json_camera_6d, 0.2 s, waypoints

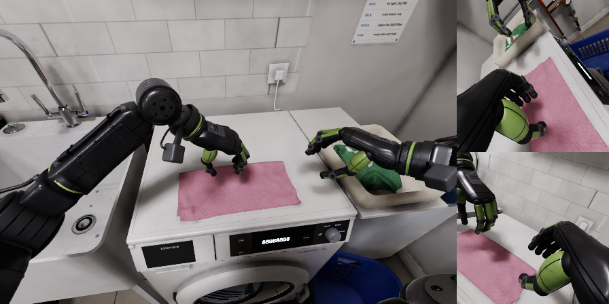R 201 22 438, -53 46 72, -38 -88 28, 42, tips 15 18 124, 21 76 125, 4 75 126, -12 76 122, -27 78 109. L -8 43 474, 2 68 73, -98 15 -12, 42, tips 15 -19 124, 21 -76 125, 4 -76 125, -13 -76 122, -28 -78 109. Base. Head -18 42. Camera 1317, 0 -74 -67
{"right": {"position": [0.201, 0.022, 0.438], "rotation": [-0.760, 0.121, -0.639, -0.378, -0.881, 0.283], "gripper": 0.042, "thumb": [0.015, 0.018, 0.124], "index": [0.021, 0.076, 0.125], "middle": [0.004, 0.075, 0.126], "ring": [-0.012, 0.076, 0.122], "little": [-0.027, 0.078, 0.109]}, "left": {"position": [-0.008, 0.043, 0.474], "rotation": [0.189, 0.716, -0.672, -0.982, 0.151, -0.115], "gripper": 0.042, "thumb": [0.015, -0.019, 0.124], "index": [0.021, -0.076, 0.125], "middle": [0.004, -0.076, 0.125], "ring": [-0.013, -0.076, 0.122], "little": [-0.028, -0.078, 0.109]}, "base": [0.000, 0.000, 0.000], "head": [-0.315, 0.732]}

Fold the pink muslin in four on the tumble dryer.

{"right": {"position": [0.201, 0.022, 0.438], "rotation": [-0.760, 0.121, -0.639, -0.378, -0.881, 0.283], "gripper": 0.042, "thumb": [0.015, 0.019, 0.124], "index": [0.021, 0.076, 0.125], "middle": [0.004, 0.075, 0.125], "ring": [-0.012, 0.075, 0.122], "little": [-0.027, 0.078, 0.109]}, "left": {"position": [-0.006, 0.050, 0.467], "rotation": [0.189, 0.678, -0.710, -0.982, 0.133, -0.134], "gripper": 0.043, "thumb": [0.015, -0.018, 0.124], "index": [0.021, -0.075, 0.125], "middle": [0.004, -0.075, 0.125], "ring": [-0.013, -0.075, 0.122], "little": [-0.028, -0.078, 0.109]}, "base": [0.000, 0.000, 0.000], "head": [-0.315, 0.732]}
